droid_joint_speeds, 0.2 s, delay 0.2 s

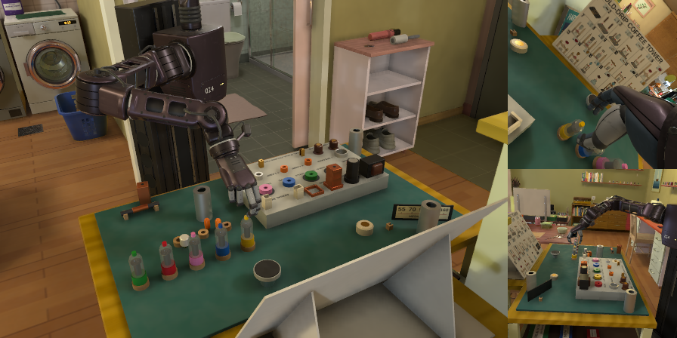R joints 114 75 -123 106 59 -60 65, 504 -382 123, 0 0 -100, 92 -40 0, 43, tips 13 12 105, 20 67 106, 5 67 105, -9 34 55, -18 33 50. Torso joints 611. Base. Camera 966 -993 640, -51 71 -49, 83 56 -4

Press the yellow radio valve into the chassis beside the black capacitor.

[-0.12, -0.02, -0.02, -0.04, -0.09, 0.11, 0.07, 0.47, 0.000, 0.000, 0.000, 0.000, 0.000, 0.000, 0.000, 0.000, 0.000, 0.000, 0.000, 0.000, 0.000, 0.000, 0.000, 0.000, 0.000, 0.000, 0.00]
